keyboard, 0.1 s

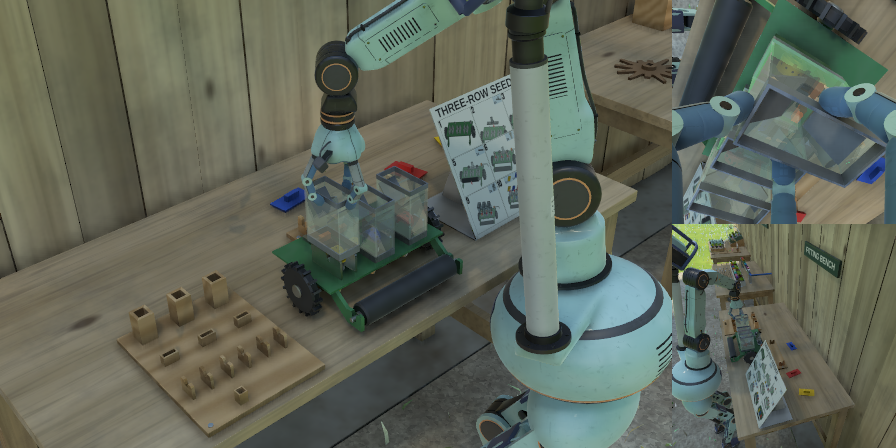R -24 816 1343, -2 100 1, -65 -2 76, 50, tips 0 -30 145, 30 17 146, -30 17 146. Base. Camera 1054, -2 55 84, 100 4 0

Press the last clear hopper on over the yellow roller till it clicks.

> f1 x15
